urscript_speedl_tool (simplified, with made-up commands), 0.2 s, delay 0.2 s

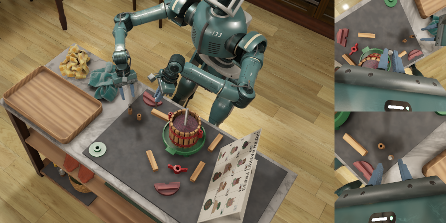R -137 1461 1189, 14 94 -31, -91 0 -41, 40. L 6 1291 1045, -34 94 -7, -20 0 98, 13. Base. Camera 1594, 3 80 60, 100 -4 0

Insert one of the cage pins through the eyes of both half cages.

right: speedl(in_tool([0.002, 0.000, 0.002, -0.01, 0.00, 0.02]), a=5)
right: rq_move(163)
left: speedl(in_tool([-0.175, -0.134, -0.065, -0.01, 0.00, 0.04]), a=5)
left: rq_move(255)
set_base([0.000, 0.000, 0.00])
